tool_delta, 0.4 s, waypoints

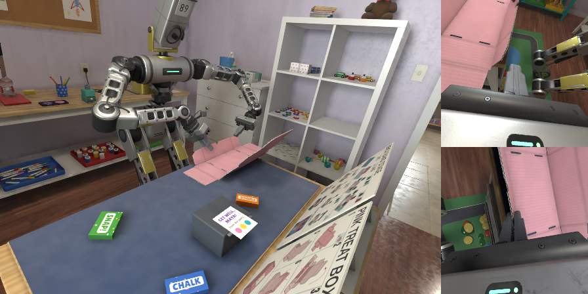R -3 440 962, 64 76 11, 67 -49 -56, 2. L 133 439 1168, -53 55 -65, -78 0 63, 0. Base. Camera 494, 4 41 91, 99 -11 0

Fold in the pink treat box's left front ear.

R498498504502500501498 L500498503500500500501 B500500500
